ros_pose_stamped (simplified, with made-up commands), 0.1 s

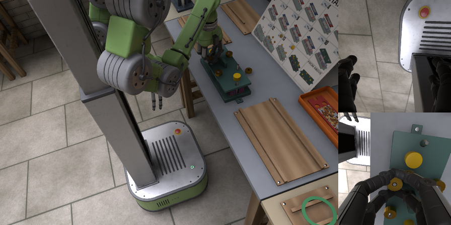R 317 -16 885, 0 -1 -100, 99 14 0, 0, tips 20 -2 146, 18 5 145, -18 3 145, -18 -3 146. L 66 215 525, -24 12 -96, -2 -99 -12, 126, tips 18 74 147, 18 -74 147, -18 -74 147, -18 74 147. Base. Camera 21 -769 1601, 7 62 -78, 94 -30 -15
right_pose: {position: {x: 0.3166, y: -0.0164, z: 0.8845}, orientation: {x: 0.655, y: 0.756, z: -0.001, w: 0.003}}
right_gripper: {position: 0.0000}
right_thumb: {thumb_x: 0.0199, thumb_y: -0.0020, thumb_z: 0.1455}
right_index: {index_x: 0.0184, index_y: 0.0046, index_z: 0.1452}
right_middle: {middle_x: -0.0184, middle_y: 0.0030, middle_z: 0.1445}
right_ring: {ring_x: -0.0184, ring_y: -0.0028, ring_z: 0.1458}
left_pose: {position: {x: 0.0661, y: 0.2148, z: 0.5253}, orientation: {x: -0.990, y: 0.000, z: 0.123, w: 0.063}}
left_gripper: {position: 0.1261}
left_thumb: {thumb_x: 0.0184, thumb_y: 0.0740, thumb_z: 0.1466}
left_index: {index_x: 0.0184, index_y: -0.0741, index_z: 0.1465}
left_middle: {middle_x: -0.0184, middle_y: -0.0740, middle_z: 0.1466}
left_ring: {ring_x: -0.0184, ring_y: 0.0741, ring_z: 0.1465}
base: {forward: 0.0000, left: 0.0000, turn_left: 0.000}

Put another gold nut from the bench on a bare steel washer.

right_pose: {position: {x: 0.3158, y: -0.0164, z: 0.8834}, orientation: {x: 0.653, y: 0.757, z: -0.002, w: 0.003}}
right_thumb: {thumb_x: 0.0189, thumb_y: -0.0057, thumb_z: 0.1445}
right_index: {index_x: 0.0184, index_y: 0.0055, index_z: 0.1441}
right_middle: {middle_x: -0.0184, middle_y: 0.0050, middle_z: 0.1436}
right_ring: {ring_x: -0.0184, ring_y: -0.0038, ring_z: 0.1438}
left_pose: {position: {x: 0.0662, y: 0.2148, z: 0.5254}, orientation: {x: -0.990, y: 0.000, z: 0.124, w: 0.062}}
base: {forward: 0.0001, left: 0.0000, turn_left: 0.000}
